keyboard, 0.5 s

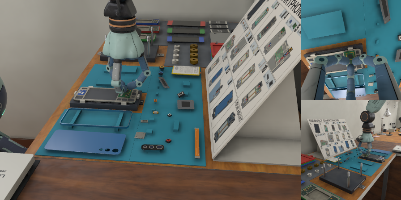R -63 371 743, 0 100 -1, 68 -1 -73, 9, tips 0 -13 133, 10 6 132, -11 6 132. Base. Camera 399, 0 47 88, 100 0 0

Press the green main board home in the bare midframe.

> f13 e3 x1 thumb 0 -4 3 index 5 3 4 middle -5 3 4
